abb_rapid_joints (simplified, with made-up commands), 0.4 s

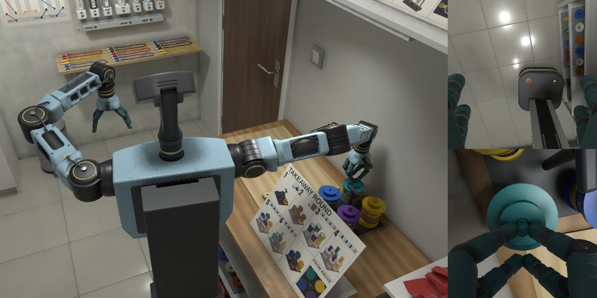R joints 14 98 -53 52 -58 66 43, 250 -744 136, 0 0 -100, 4 100 0, 8, tips 19 -12 131, 19 13 131, -19 6 130, -19 -6 131. L joints 105 38 -93 85 -79 97 -43, 524 181 330, 0 0 -100, 0 -100 0, 112, tips 19 66 131, 19 -66 131, -19 -66 131, -19 66 131. Torso joints 760. Base. Camera -824 67 1207, 77 -19 -61, -23 -97 2
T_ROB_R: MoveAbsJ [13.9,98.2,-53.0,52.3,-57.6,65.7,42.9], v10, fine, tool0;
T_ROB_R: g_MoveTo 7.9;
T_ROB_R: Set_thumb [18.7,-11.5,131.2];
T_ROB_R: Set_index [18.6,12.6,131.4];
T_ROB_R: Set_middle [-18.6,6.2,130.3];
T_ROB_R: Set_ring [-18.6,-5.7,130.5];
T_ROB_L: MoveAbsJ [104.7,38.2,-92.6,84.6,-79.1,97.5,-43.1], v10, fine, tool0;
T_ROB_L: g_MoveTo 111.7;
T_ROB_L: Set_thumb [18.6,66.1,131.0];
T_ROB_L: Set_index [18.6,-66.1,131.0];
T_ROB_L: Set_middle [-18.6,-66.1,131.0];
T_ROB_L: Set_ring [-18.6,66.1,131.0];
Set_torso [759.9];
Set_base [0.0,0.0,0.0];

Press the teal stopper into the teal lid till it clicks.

T_ROB_R: MoveAbsJ [13.9,97.4,-52.0,51.6,-58.7,66.2,43.2], v10, fine, tool0;
T_ROB_R: g_MoveTo 0.0;
T_ROB_R: Set_thumb [18.7,-4.9,129.0];
T_ROB_R: Set_index [18.6,3.7,128.4];
T_ROB_R: Set_middle [-18.6,0.7,127.8];
T_ROB_R: Set_ring [-18.6,-0.2,128.0];
Set_base [-0.1,0.0,0.0];
